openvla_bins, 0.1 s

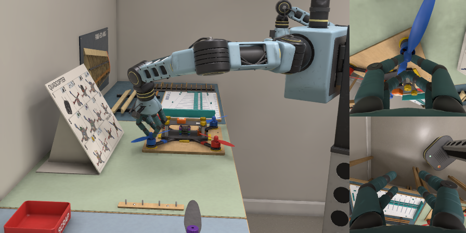R 473 -266 2039, -2 97 26, 21 26 -94, 42, tips 19 -29 131, 19 29 131, -19 29 131, -19 -29 131. L -72 48 1547, 15 83 53, -88 -12 45, 9, tips 18 12 130, 19 -13 130, -19 -6 128, -19 5 128. Base. Camera 509, 2 -97 -26

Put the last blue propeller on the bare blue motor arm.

128 128 128 128 128 128 96 128 128 128 128 128 128 128 128 128 128 128 128 128 128 128 128 128 128 0 128 128 128 128 128 128 128 128 128 128 128 128 128 128 128
